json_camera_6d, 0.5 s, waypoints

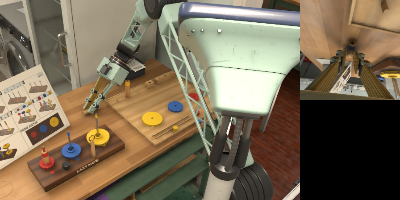R -285 34 1533, -53 84 3, 70 46 -55, 21. Base. Camera 1012, 4 -79 -62
{"arm": {"position": [-0.285, 0.034, 1.533], "rotation": [0.476, 0.269, 0.837, 0.699, 0.463, -0.546], "gripper": 0.021}, "base": [0.000, 0.000, 0.000]}

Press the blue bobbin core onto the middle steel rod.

{"arm": {"position": [-0.285, 0.014, 1.508], "rotation": [0.476, 0.269, 0.837, 0.698, 0.463, -0.546], "gripper": 0.000}, "base": [0.000, -0.001, 0.000]}
